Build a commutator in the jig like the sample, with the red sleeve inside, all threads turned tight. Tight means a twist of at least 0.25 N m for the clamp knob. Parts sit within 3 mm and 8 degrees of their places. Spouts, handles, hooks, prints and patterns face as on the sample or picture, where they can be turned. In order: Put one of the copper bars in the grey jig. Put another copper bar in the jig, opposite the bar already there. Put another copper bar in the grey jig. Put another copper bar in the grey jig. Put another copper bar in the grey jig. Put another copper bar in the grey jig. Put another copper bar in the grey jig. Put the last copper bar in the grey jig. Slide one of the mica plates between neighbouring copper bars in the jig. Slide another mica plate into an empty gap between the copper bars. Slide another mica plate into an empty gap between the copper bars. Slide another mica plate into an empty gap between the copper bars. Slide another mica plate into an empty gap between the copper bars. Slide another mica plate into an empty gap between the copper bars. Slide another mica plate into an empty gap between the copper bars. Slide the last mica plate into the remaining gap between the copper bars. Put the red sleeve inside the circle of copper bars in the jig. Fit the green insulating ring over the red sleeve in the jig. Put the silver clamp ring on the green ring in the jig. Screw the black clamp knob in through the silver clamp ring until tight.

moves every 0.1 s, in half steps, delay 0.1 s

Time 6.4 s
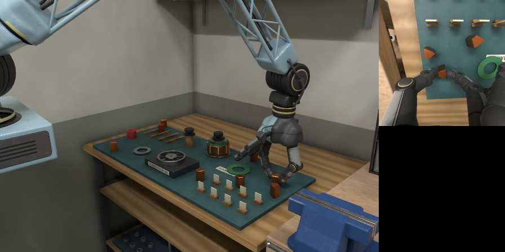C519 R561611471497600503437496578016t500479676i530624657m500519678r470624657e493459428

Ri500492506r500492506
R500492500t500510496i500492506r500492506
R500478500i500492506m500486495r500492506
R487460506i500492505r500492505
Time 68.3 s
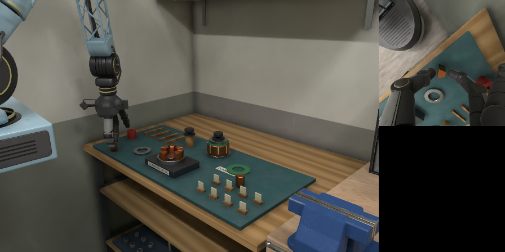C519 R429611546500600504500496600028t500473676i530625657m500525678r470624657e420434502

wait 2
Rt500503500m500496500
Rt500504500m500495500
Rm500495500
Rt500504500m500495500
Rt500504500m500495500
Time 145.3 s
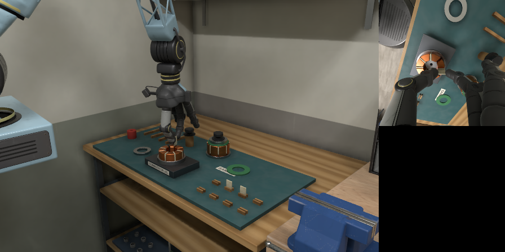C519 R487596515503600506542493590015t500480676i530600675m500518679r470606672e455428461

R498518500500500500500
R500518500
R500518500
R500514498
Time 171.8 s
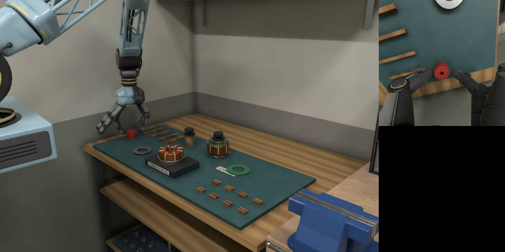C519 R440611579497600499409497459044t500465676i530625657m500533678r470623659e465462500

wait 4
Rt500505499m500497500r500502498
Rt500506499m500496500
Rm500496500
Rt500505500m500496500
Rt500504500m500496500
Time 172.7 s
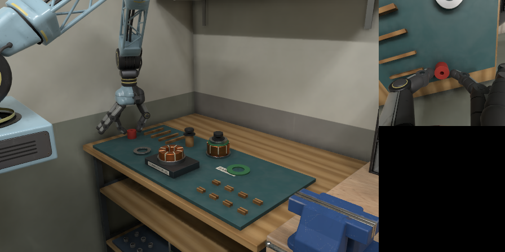C519 R440611579497600499409497459035t500470676i530625657m500529678r470622660e465462500

Rt500504500m500496500
Rt500501500i500499500m500497500
Rt500503499i500497503m500493498r500501499
Rt500506498i500493506m500489497r500496503
Ri500492506m500489496r500493506
R500492500t500508498i500491507m500488497r500492506
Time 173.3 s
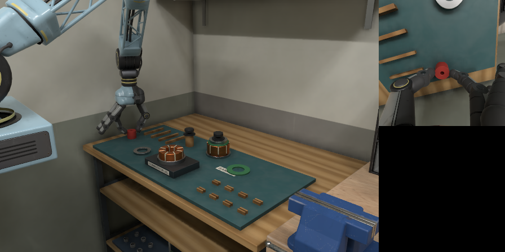C519 R440611579497600499409497459032t500472676i530621661m500527678r470617663e465462500

R500478500i500492506r500494504
R508458487i500496503r500495503
R523444466500502500500r500494504
R538436438500506500500r500493504
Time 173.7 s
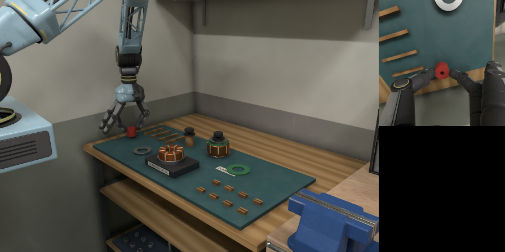C519 R441605578498600499409497459031t500472676i530608670m500527678r470609669e465456494

R550434416500508500500
R559442405500508500500
R561456402498508502500i500499500r500495502
R562472400498508502500e517462408
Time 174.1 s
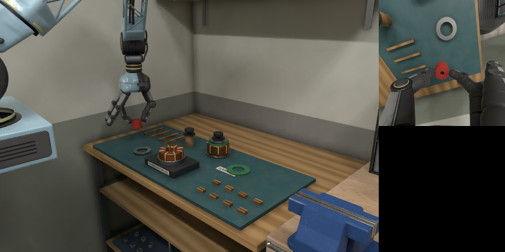C519 R451593561498600500407498464031t500472676i530609670m500527678r470603673e467444476

R562488400498508502500r500495502
R562498400500508500500i500496502r500495502
R561500402500508500500i500493504
R561500402498508500500
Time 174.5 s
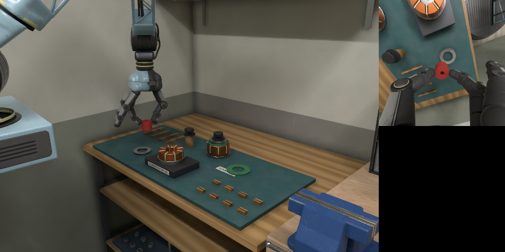C519 R464591541497600500405497469031t500472676i530606671m500527678r470597675e469438459

R561500402498508500500i500494503
R561500402498508500500
R559500401500508500500
R553504412500508502500i500497501
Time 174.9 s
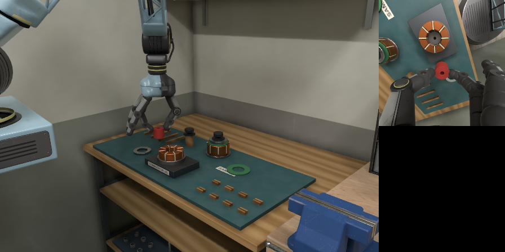C519 R475591523497600499403497474031t500472676i530599675m500527678r470595676e470435447

R541514432
R526516460498502500500
R509510483i500498501
R501502496
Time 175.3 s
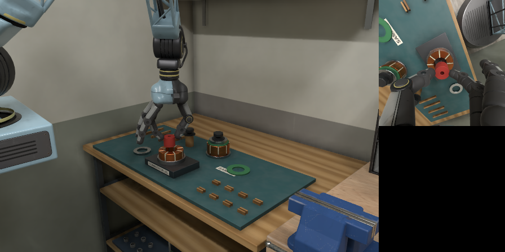C519 R483593509496600500403496478031t500472676i530596676m500527678r470595676e471434437

hold
hold
hold
hold
hold
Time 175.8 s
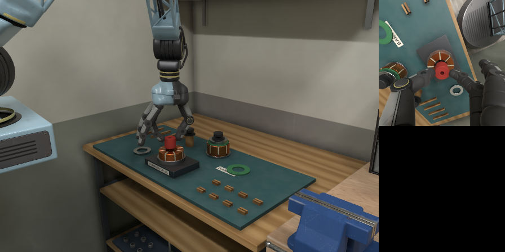C519 R484593508497600499403497478031t500472676i530594677m500527678r470595676e471434438

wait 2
R502504500
R502508500
R502510500500500502500
R502512500
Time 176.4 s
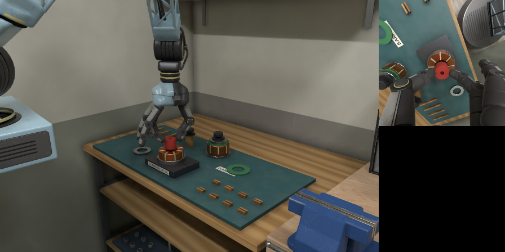C519 R484594509497600499403496477031t500472676i530594677m500527678r470595676e472435438

R502514500
R502516500
R500514500
R500514500
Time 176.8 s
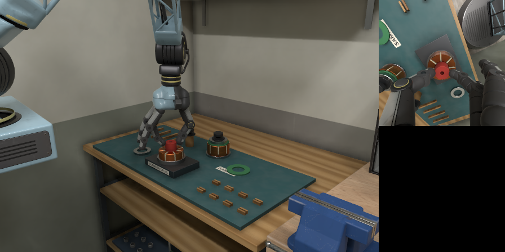C519 R484597509496600499403496478031t500472676i530594677m500527678r470595676e474437439

R500510500
R500508500
hold
hold
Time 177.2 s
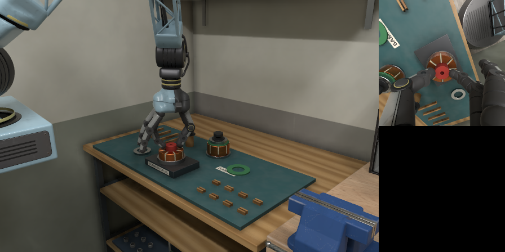C519 R484599509496600499403496478031t500472676i530594677m500527678r470595676e475438440

hold
R500500500t500506498m500491497
Rt500502499m500497499
Rt500499500m500501500
hold
Rt500499500m500501500
Rt500499500
Rt500497500m500503500
Rt500492500i500510495m500506500r500510495
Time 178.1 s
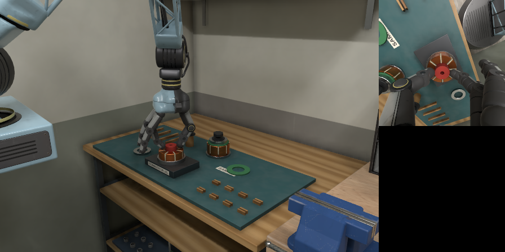C519 R484599509496600499403496478035t500471676i530594677m500529678r470595676e475438440

Rt500490500i500517491m500509500r500519489
Rt500488500i500517490m500511500r500520488
Ri500516489m500508500r500519487
Ri500514489r500513491
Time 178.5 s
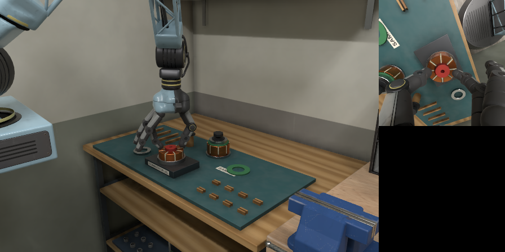C519 R484599509496600499403496478055t500460676i530610668m500539678r470613666e475438440

Ri500512491r500508494
Ri500508494r500504497
R500496500i500504497
R500478500r500501499
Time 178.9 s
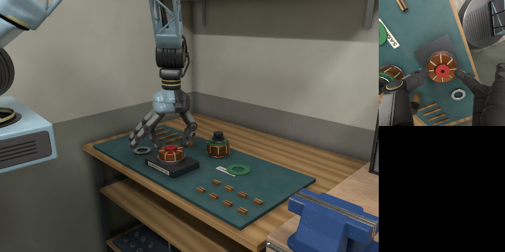C519 R484599509496600499403496478061t500457676i530624657m500541678r470624658e475438440

R500462500
R498468500
R502486498r500502498
R525500495500504500500e511508486
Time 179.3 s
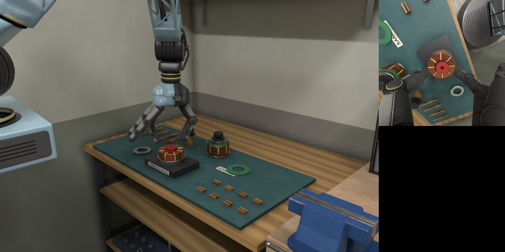C519 R484594508496600499403496478061t500457676i530625657m500541678r470622659e472435438

R550502491500510500500
R578500484500514498500
R593500481500516498500
R601500480500518498500
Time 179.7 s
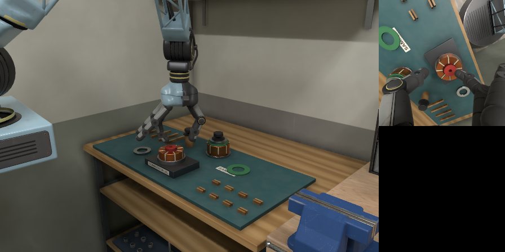C519 R493594507497600499401496483061t500457676i530625657m500541678r470622659e475437435

R603504481500520498500
R603518483501518496500
R601538482501518496500
R602558478499518496500
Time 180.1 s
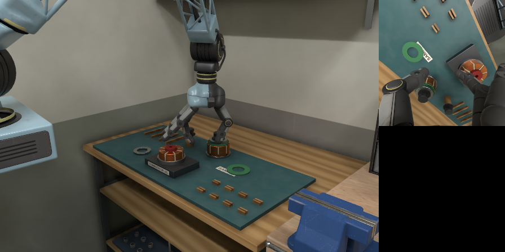C519 R516596503498600500400498497061t500457676i530625657m500541678r470622659e483446430

R599568480499518496500
R578560484501514496500
R555542490501510496500
R527520495
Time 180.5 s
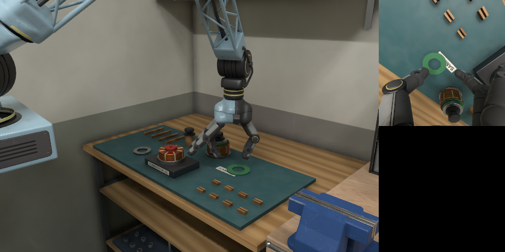C519 R535608499499600500400499509061t500457676i530625657m500541678r470622659e492457431

R510508500500502498500
R500500502
hold
hold
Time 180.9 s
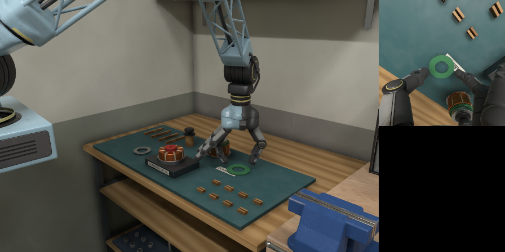C519 R537610499499600500401499510061t500457676i530625657m500541678r470622659e493458431

hold
hold
R500510500
R500522500
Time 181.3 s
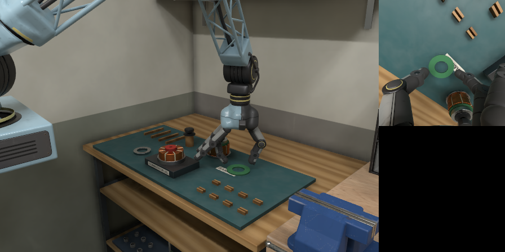C519 R537610499500600500401500510061t500457676i530625657m500541678r470622659e492458431

R500526498
R500520498
R500510498
R500504500
